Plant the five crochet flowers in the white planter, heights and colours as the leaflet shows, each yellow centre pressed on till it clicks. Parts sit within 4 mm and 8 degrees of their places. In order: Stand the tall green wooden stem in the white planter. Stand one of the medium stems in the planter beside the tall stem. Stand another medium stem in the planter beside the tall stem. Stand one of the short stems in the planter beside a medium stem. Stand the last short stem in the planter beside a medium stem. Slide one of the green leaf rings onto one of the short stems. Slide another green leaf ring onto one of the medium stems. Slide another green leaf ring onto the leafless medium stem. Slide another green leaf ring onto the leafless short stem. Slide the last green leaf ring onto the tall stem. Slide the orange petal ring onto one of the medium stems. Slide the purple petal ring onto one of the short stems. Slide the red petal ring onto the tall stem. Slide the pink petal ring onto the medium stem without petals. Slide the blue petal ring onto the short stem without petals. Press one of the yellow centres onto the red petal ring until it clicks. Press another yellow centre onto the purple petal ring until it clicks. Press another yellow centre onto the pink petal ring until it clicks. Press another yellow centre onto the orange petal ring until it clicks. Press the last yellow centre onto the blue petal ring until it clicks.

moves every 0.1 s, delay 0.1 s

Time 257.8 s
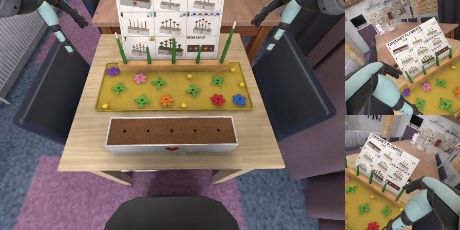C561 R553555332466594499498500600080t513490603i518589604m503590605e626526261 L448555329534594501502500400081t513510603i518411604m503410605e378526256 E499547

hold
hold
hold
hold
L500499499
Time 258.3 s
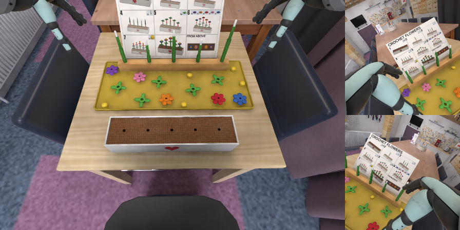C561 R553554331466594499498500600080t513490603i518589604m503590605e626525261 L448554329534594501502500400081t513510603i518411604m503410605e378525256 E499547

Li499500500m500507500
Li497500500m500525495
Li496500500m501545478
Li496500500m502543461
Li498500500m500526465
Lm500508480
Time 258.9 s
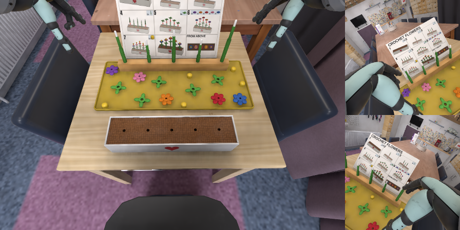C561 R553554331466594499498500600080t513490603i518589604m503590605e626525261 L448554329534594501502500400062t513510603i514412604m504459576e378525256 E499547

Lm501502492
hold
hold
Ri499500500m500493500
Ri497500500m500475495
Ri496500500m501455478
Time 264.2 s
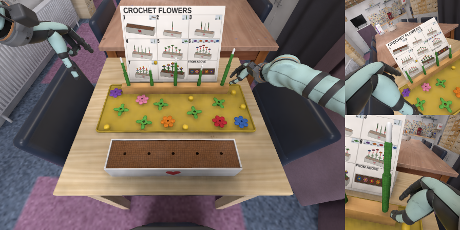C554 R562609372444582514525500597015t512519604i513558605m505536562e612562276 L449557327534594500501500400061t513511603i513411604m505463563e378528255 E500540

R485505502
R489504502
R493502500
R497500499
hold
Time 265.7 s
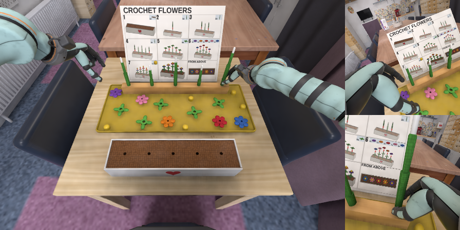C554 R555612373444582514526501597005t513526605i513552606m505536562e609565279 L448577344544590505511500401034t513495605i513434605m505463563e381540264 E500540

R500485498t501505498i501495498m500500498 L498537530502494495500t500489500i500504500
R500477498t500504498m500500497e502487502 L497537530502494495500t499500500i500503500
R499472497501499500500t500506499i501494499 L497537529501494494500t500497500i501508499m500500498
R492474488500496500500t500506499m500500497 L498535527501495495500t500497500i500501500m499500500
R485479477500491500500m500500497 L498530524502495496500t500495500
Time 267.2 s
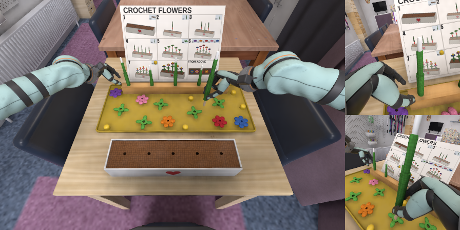C554 R528590331445582484472500596004t513528604i513550606m505538554e619552271 L446609370555582515527500404016t513481605i513441605m505463563e393563276 E500540

R474495463500483500500e494500507
R474498463499484500500e493501508
R473502460499485501500
R472505458500486501500
R473507460500487500500
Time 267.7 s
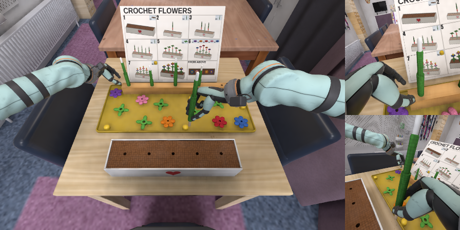C554 R514590310452582468444500583004t513528604i513550605m505538554e616553275 L446609371555582515527500404016t513481605i513441605m505463563e393563276 E500540

R476508465499488500500
R483507475499490500500
R490504484500494500500
R496501492
R499499497500499500500
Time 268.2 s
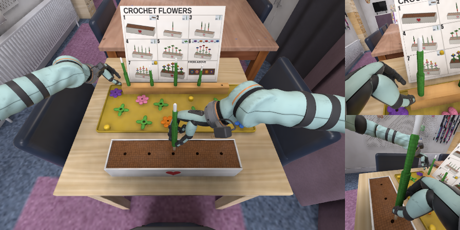C554 R503594294459582459429500571004t513528604i513550605m505538554e610558279 L446609371555582515527500404016t513481605i513441605m505463563e393563276 E500540

hold
hold
hold
hold
R501499498
hold
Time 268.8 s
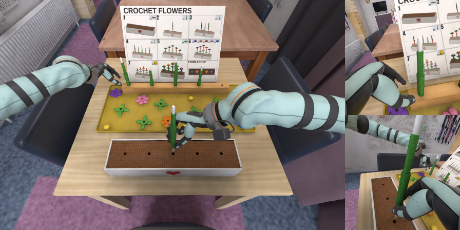C554 R503594294460582459429501570004t513528604i513550605m505538554e610559280 L446609371555582515527500404016t513481605i513441605m505463563e393563276 E500540

R500499499
hold
Rt502507498
R500499498 L501498499
R500503497501500501500 L506500500
R500508497503500501500 L511502501
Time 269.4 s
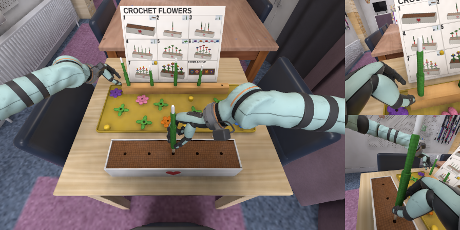C554 R503594293460582459429501570004t513528604i513550606m505538554e610559280 L447609371555582515527500404016t513481605i513441605m505463563e393563276 E500540

R500509498 L515504502500501501500
R500508498 L516505502
R501512499 L512504501
R500516499 L507502501
R500515498 L504500500
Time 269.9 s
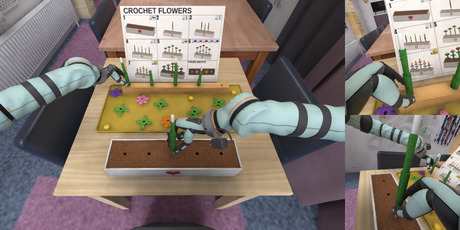C554 R503600293459582461429498570003t514528604i513550606m505538554e610563278 L453612372555582514526500403016t513481605i513441605m505463563e398565279 E500540

R500512498
R500506499
hold
hold
Rt500505499i500495499 Lt500497500i500503500
R502498500t500502500i500498500 Lt500491500i500508500
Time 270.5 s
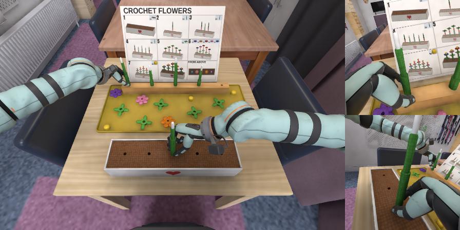C554 R503606293459582461429498570003t514528604i513550605m505538554e610567277 L454612373555582515526500403016t513481605i513441605m505463563e398566280 E500540

R505495504t500499500i500501500 Lt500497500i500504500
R509493508t500499500 Lt500493498i500506498m500500498
R512491514500502500500t500498499i500501499 Lt500496500i500504500m500500499
R513491520500505500500t500496500i500505500m500500502 Lm500500501
R510495525500510500500t500491500i500510500 Lt500501500i500498500m500500501
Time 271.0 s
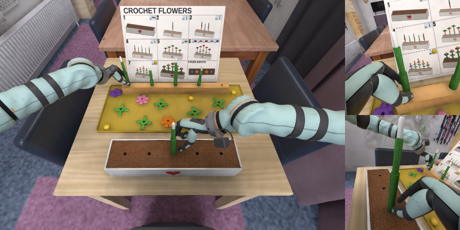C554 R506604297459582461430498571005t514526605i513551605m505538554e612564276 L454613372555582515526500403005t513473604i513448605m505463561e398566280 E500540

R505500529500515500500t499490500i499511500m500498504 L500497498t500497498i500503498m500500499
R503502531500518500500m500500503 L500492499t500495498i500504498m500500497e500495502
R502502531500519500500m500500505 L501485499t500494499i500505499e500491503
R502502531500519500500i500501500m500500504 L501476499m500500497e498488502
R503501532500519500500 L501471496500501500500t500495499i501505499m500500497e497486501
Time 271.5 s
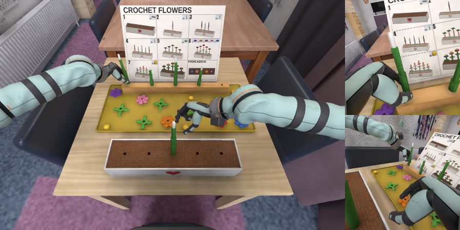C554 R509604314450582473452499587021t513516604i512563605m505537559e611564276 L454609372555582515526500403004t513472604i513449605m505463560e398563280 E500540

R502502532500519500500 L505474485500505500500t500494498i501506498
R502502532501519500500m500500501 L510479473500510500500m500500497
R502502531501519500500 L514484462500515499500
R502502531501519500500 L517486454500518499500
R501502531500519500500 L518487451499519500500t501494499i501505499m500499498
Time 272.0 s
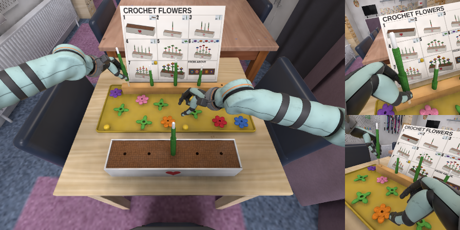C554 R510605333443582491485500599022t513515604i513563605m505536562e606570279 L458598362556582508513500401003t513472604i513449605m506463556e391557276 E500540

R501502532500518500500 L519488451499519500500
R502502532501519499500 L519488451499519499500
R502502532501519499500 L519488451499519499500
R501501532501519500500 L518488453499519500500
R502502531500519500500e474503511 L517490456499519500500
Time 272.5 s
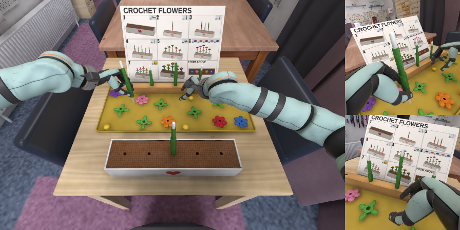C554 R511607352444582511519500598022t513515604i513563605m505536562e595575284 L468592335556582488479500402004t513472604i514449605m506462554e383552267 E500540

R502502529500518500500e474501511 L517493460499519499500
R501501526501516500500 L516496462499519499500
R500500519501511499500 L517500459499517500500
R500499511501507499500 L518504454500515500500
R501498504501504500500 L518507454500515500500
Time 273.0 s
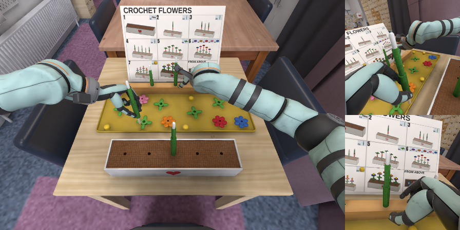C554 R512609367449582526546501589022t513515604i513563605m505536562e583576289 L477589312548582470448500415004t513472604i514448605m506462554e382551265 E500540

L517509458499515500500
L513508470499511500500
R500499499 L508505482499507499500
L504502491
L502500497500501500500
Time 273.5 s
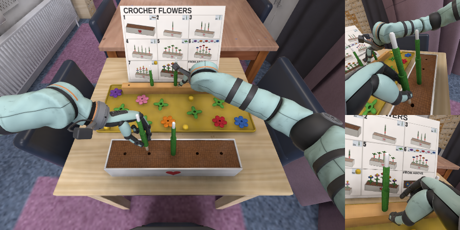C554 R512609369450582528549500587022t513515604i513563605m505536562e581576289 L484594294541582460431500428004t513472604i514449605m506462554e382555265 E500540

hold
L501498499
R500498499t500503500i500497500
R496500501t500502500 L501502498501501501500e502498503
R492502504t501507499i501493499m500500498 L502505498502501502500e502500504
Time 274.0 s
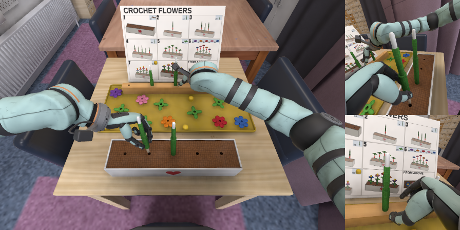C554 R512609369450582528549500587020t513516604i513562605m505536562e581576289 L484594293540582460430500429004t513472604i514449605m506462554e382555265 E500540

R489504506t499500500i500499500m499500500 L502506498
R488506506t500503500i500496500m500500499 L501507499501500501500
R491504504t499500500i499501500m500500501 L500507499
R495501502t500503500i500497500 L501508498
R498499500t500500501i500501500 L501512499
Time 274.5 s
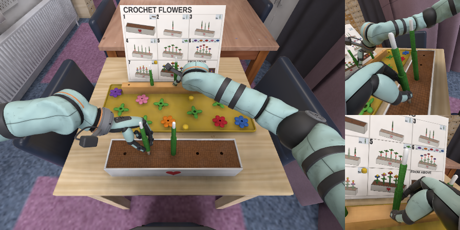C554 R506612372450582528549500587015t513520604i513558605m505536562e575576291 L484599293538584461429500429004t513472604i514449605m506462554e383556266 E500540

Rt500499500 L501514499
Rt500499500 L501513499
L501509499
L501504499
hold
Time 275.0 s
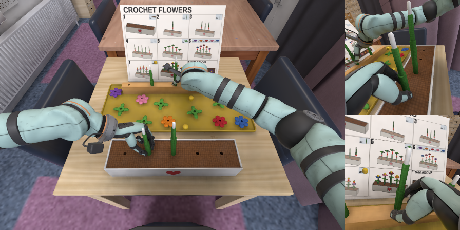C554 R506612372450582528549500587015t513520604i513559605m505536562e574576291 L484605293538584461429500429004t513472604i514449605m506462554e383560265 E500540

hold
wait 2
Lt502495498i500506498
L501499499
hold
hold
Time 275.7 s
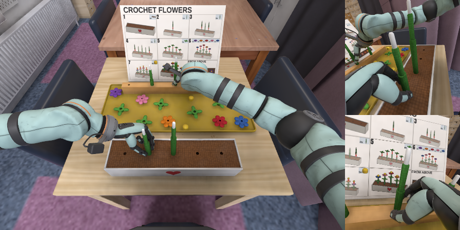C554 R506612372450582528549500587015t513520604i513559605m505536562e574576291 L485606293538584461429500429004t514472604i513449605m506462554e383561265 E500540

hold
Rt500505500i500495500 Lt500497499i500503499
Rt500511500i500490500 L499497501t500499500i500500501
Rt500504499i500496499 L496495504t500501500i500499500
Rt500501500i500498500 L493493508t500502500i500498500
Rt500499500i500499500 L489491516500498500500t500502500i500498499
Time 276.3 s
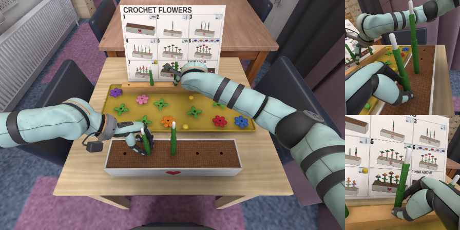C554 R506612372450582528549500587005t513526604i513552605m505536562e574576291 L484605294538584461429500429006t514473604i513448605m506462554e383560265 E500540

Rt500504499i500495499m500500499 L487491525500495500500t500506500i500494500m500500502
Rt501507498i501492498m500500497 L490496537500490500500t500510500i500490500m500501504
R500498499t500499500i500498500m500500501 L494501546500486499500t499509500m500500504
R500493499t500502499i500497499m500500501 L495503550500484499500m500501505
R501485499t501505499i501495498m500500498 L495504551501484500500m500500504
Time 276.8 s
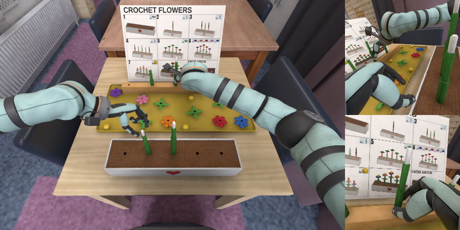C554 R506612372450582528549500587004t513526604i513550605m505536561e574576291 L478603311544583466440500420018t514482604i513439605m506463557e384558267 E500540

R501477499m500500497 L495504550501483500500m500501503
R501472497500499500500t501506499e503486504 L495503550501483500500m500500502
R502474490500496500500m500500497 L495503550501483500500
R505480481500491500500 L496503550501483500500
R507486472500487501500m500500497 L496504550501483500500
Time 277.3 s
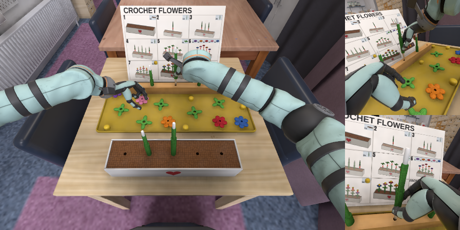C554 R506601371450582527547500588004t513527604i513550605m505536559e577572292 L475606340553582480466500406022t513484604i513437605m506463562e392562274 E500540

R508488466500484501500 L496503550501483500500
R509490463499482500500 L497502547501484500500
R508490462499481500500m500501498e532492488 L497502541501485500500
R508490462499481500500 L497502530501489500500
R508490462499482500500 L498500518501493500500
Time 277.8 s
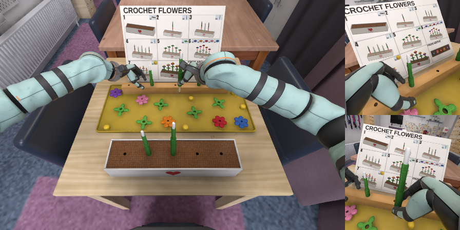C554 R509595352444582511519500598004t513527604i513550605m505537555e594570287 L472608367558582496495499400022t513485604i513437605m506463562e404564284 E500540

R507491462499482500500 L500499508
R507491463499481500500
R507491463499481500500 L500499499
R507491464500482501500
R506493468499482501500
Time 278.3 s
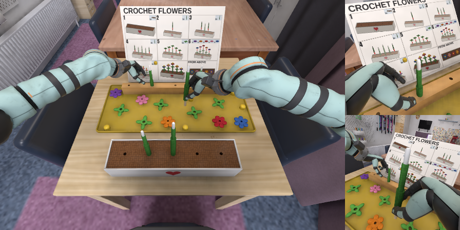C554 R514591332444582492486500599004t513527604i513550605m505538554e608565279 L472609373558582500500500400022t513485604i513437605m506463562e408565286 E500540

R505495471499481500500
R505496469499481500500
R506499466499482500500
R507503461500483500500
R508505457500482500500
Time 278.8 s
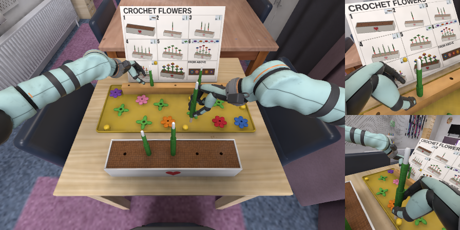C554 R517589314450582473454500589004t513527604i513550605m505538554e617561272 L472609373558582500501500400022t513485604i513437605m506463562e408565286 E500540

R507507460499483500500
R505509468499485500500
R503507478499489500500
R502504486499493500500
R501501493499496500500
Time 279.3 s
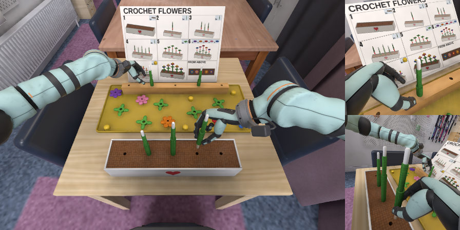C554 R521594295459582461431500573004t513527604i513550605m505538554e622561265 L472609373558582500501500400022t513485604i513437605m506463562e408565286 E500540

R500499497
hold
hold
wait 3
L499498498
hold
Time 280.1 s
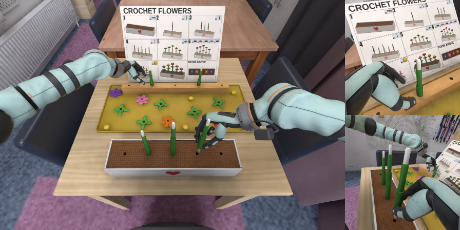C554 R521594294460582458429501570004t513527604i513550605m505538554e622562265 L472609373558582500501500400022t513485604i513437605m506463562e408565286 E500540

hold
hold
R499504499 L505500498t500496500i500504500
R498509499 L510503498i500503500
R499509499 L514505499t500498500i500501500
R500508499 L516505499500500501500t500499500i500501500
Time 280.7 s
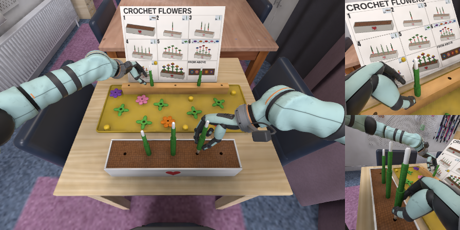C554 R521597294460582458429501570004t513527604i513550605m505538554e622563265 L474610373558582500501500400018t513482604i513440605m506463562e409566286 E500540

R500511499 L512504499t500495499i500505499m500500499
R499515499 L507502498t499500500i500500501m499500500
R499516498 L503500498t500496500i500503500m500500499
R500512498 Lt500501501i500499501m500500501
R500506499
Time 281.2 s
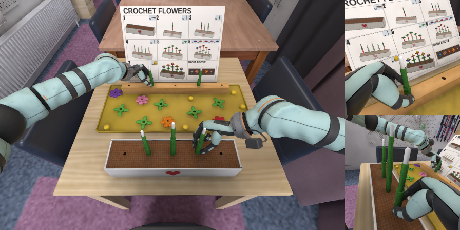C554 R521604293460582458429501570004t513527604i513550605m505538554e621568263 L479613373557582500501500400015t513480604i513441605m505463562e412567288 E500540

Lt500502500
hold
hold
hold
hold
hold
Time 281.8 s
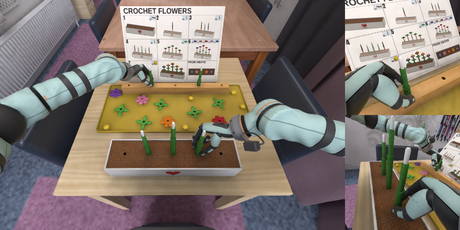C554 R521606293460582458429501570004t513527604i513550605m505538554e621569263 L479613373557582500501500400016t513481604i513441606m505463562e412567288 E500540

R499499500
hold
hold
hold
Rt500503499i500498499 Lt500494500i500506500
R501498500t499500500i500499500 Lt500489500
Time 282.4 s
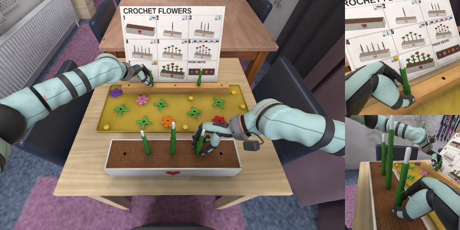C554 R521606294460582458429501570004t513527604i513550604m505538554e621569263 L479613373557582500501500400016t513480604i513441606m505463562e412567288 E500540

R505495504t500499500i500501500 Li500507499
R509492509500501500500t500498500i500502500 Lt500496500i500507500
R517490517500503500500t500498500i500503500 Li500503499
R523491524500505500500t500493500i500508500m500499503 Lt501496498i501506498m500500498
R524495532500510500500t500491500i500510500m500499504 Lt501493498i501506498m500500497
